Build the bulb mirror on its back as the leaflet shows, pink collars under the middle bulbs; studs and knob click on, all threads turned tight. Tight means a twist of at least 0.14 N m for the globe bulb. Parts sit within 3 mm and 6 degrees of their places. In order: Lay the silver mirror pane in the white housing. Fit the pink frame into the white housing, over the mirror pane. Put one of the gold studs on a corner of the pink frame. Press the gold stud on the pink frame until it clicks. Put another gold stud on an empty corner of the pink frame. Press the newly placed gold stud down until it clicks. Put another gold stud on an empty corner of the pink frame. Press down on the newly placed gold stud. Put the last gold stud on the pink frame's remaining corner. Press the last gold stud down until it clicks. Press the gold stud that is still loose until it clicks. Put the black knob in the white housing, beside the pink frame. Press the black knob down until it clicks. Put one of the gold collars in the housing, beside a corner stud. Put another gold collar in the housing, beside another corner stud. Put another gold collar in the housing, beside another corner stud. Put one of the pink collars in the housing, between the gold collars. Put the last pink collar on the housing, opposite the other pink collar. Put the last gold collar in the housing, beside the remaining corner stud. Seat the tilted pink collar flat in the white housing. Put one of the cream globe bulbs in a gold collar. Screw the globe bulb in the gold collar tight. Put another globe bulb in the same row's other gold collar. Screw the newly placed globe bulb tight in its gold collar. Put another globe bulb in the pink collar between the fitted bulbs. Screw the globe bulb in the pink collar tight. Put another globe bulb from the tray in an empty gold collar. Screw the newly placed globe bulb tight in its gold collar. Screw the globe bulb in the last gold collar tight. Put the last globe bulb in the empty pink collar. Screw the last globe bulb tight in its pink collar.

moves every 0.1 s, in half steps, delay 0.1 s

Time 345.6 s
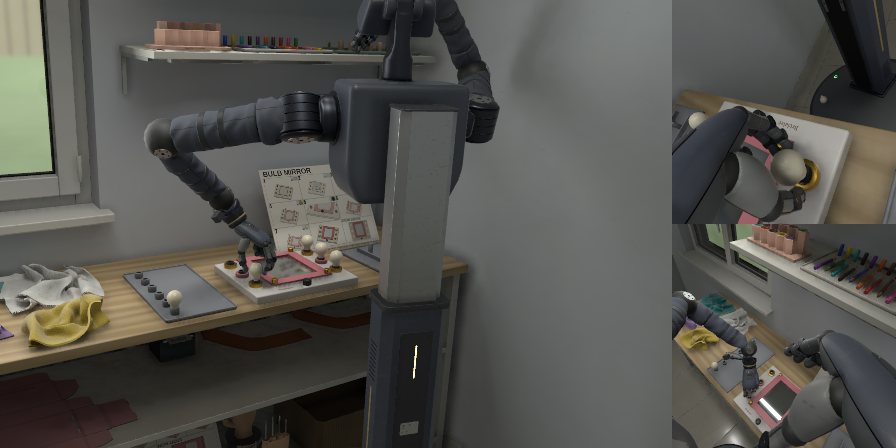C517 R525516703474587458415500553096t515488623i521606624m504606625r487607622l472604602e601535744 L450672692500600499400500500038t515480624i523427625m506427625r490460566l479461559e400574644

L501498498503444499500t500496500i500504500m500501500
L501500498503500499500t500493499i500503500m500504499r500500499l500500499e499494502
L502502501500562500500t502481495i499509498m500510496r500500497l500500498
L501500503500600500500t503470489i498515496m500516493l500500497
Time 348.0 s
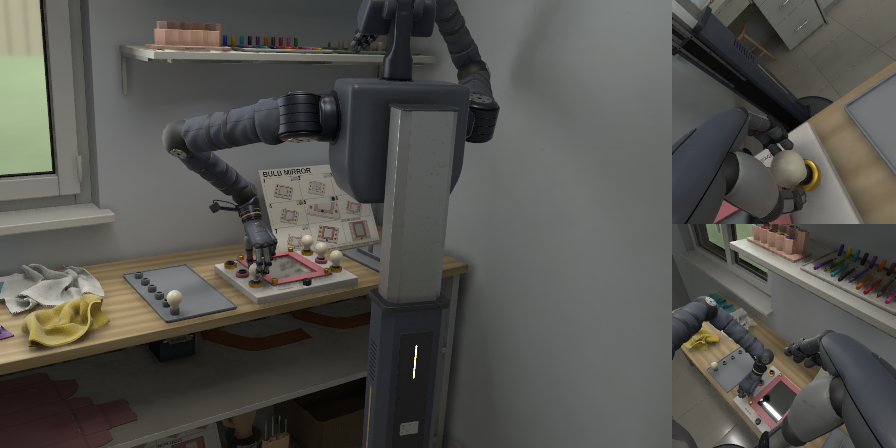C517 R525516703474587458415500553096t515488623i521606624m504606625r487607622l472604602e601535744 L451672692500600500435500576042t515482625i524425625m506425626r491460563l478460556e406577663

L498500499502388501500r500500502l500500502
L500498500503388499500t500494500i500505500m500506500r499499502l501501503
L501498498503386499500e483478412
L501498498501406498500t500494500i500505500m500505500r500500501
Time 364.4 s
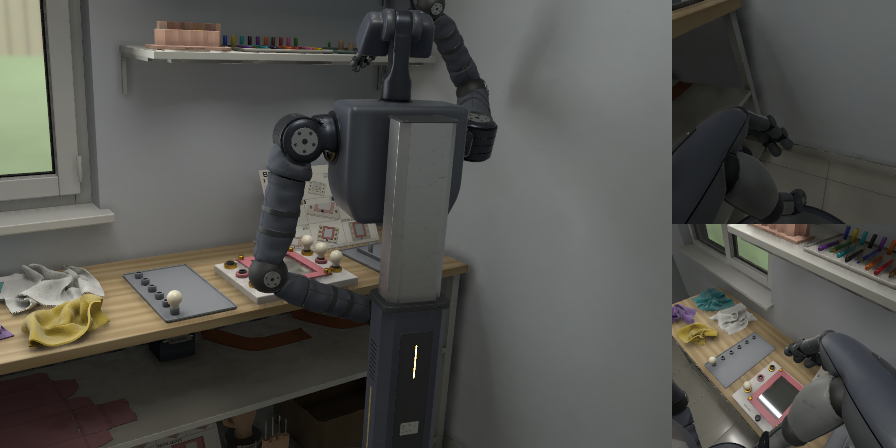C517 R525531703474587458415500553096t515488623i521606624m504606625r487607622l472604602e601547744 L570719662552585488465508407045t515484624i524423626m506423625r490460566l479461559e465649625

R500542500e500542500 L499540502e500540500
R498538499e500538500 L499538502e499540502
R498538499e500538500 L500540500e499540502
R500540500e500540500 L500542500e500540500
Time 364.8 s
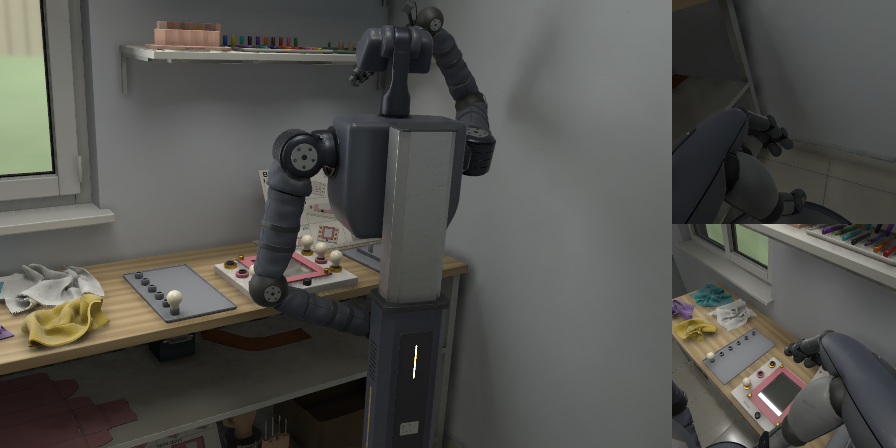C517 R525540703474587458415500553096t515488623i521606624m504606625r487607622l472604602e602557744 L570729662552585488465508407045t515484624i524423626m506423625r490460566l479461559e465658624

R500538500e500540500 L500538500e500540500
R500540500e500540500 L500538500e500540500
R500540500e500540500 L500540500e500540500
R500542500e500542500 L500542500e500540500
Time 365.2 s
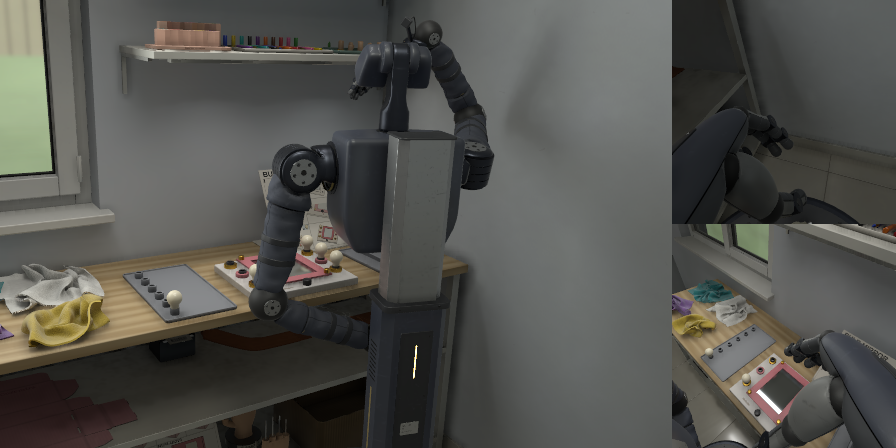C517 R525548703474587458415500553096t515488623i521606624m504606625r487607622l472604602e602566744 L570736662552585488465508407045t515484624i524423626m506423625r490460566l479461559e465667624

R500540500e500540500 L500540500e500540500
R500538500e500538500 L500538500e498540499
R500536500e498538499 L500538500e497540501
R500540500e500542500 L500542500e500540500
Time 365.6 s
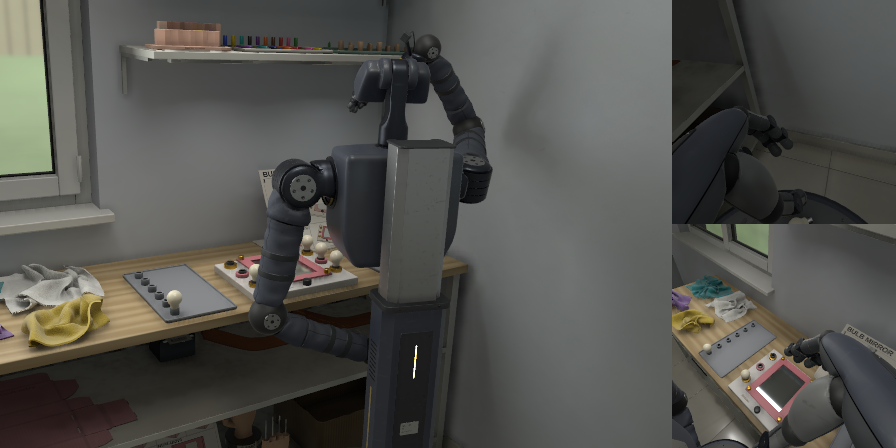C517 R525558703474587458415500553096t515488623i521606624m504606625r487607622l472604602e602575744 L570747662552585488465508407045t515484624i524423626m506423625r490460566l479461559e465676624

R500542500e500542500 L500540500e500540500
R500540500e500540500 L500538500e498540499
R501538498e500538500 L500538500e497540501
R501540498e500540500 L500542500e500540500
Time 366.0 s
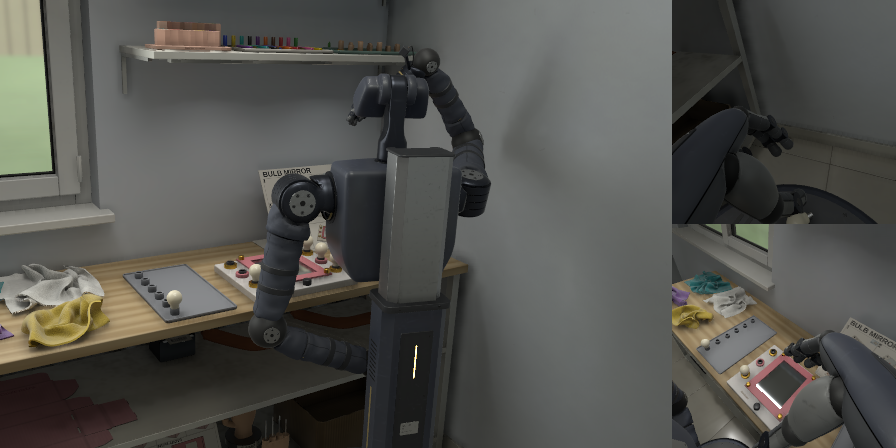C517 R525566703474587458415500553096t515488623i521606624m504606625r487607622l472604602e602584744 L570754662552585488465508407045t515484624i524423626m506423625r490460566l479461559e465685624

R500540500e500540500 L500540500e500540500
R500538500e500540500 L500538500e498540499
R500540500e500540500 L500540500e498540499
R498542499e500542500 L500542500e500540500
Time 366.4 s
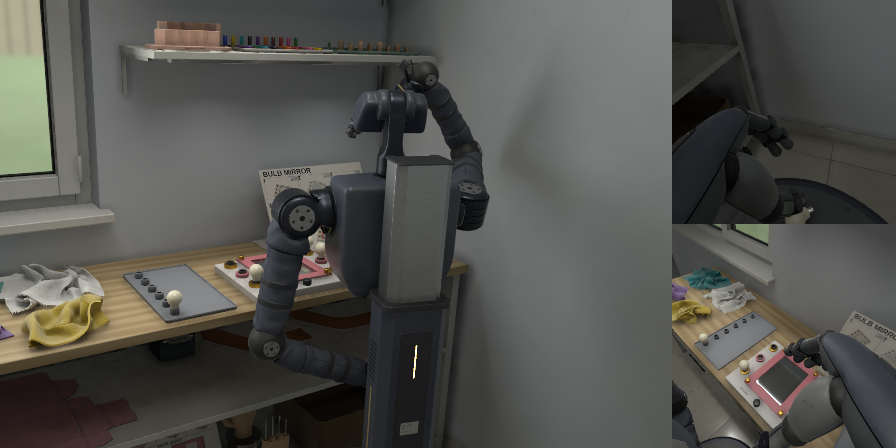C517 R525576703474587458415500553096t515488623i521606624m504606625r487607622l472604602e602593744 L570764662552585488465508407045t515484624i524423626m506423625r490460566l479461559e465694624

R500540500e500540500 L500540500e500540500
R500538500e500540500 L500538500e500540500
R500538500e500540500 L500540500e498540499
R500542500e500542500 L500542500e500542500
